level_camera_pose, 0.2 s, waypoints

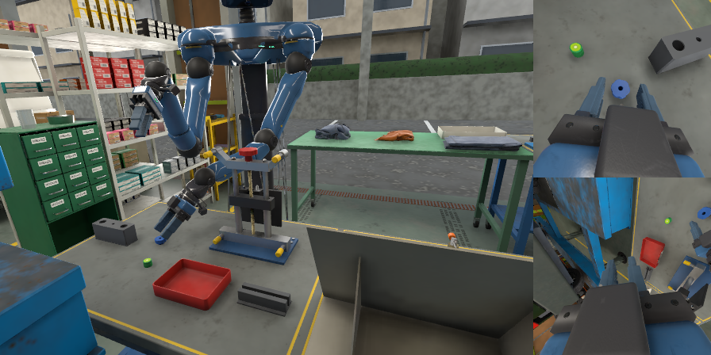R -368 109 814, -10 68 -72, 10 73 68, 22. L -364 449 845, -61 64 -46, -61 0 79, 56. Base. Camera 1231, -1 31 95, 100 4 0
R408527453490568428510573568022 L409612461439564454439500579056 B500500500

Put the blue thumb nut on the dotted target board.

L408616460439564454439500579056
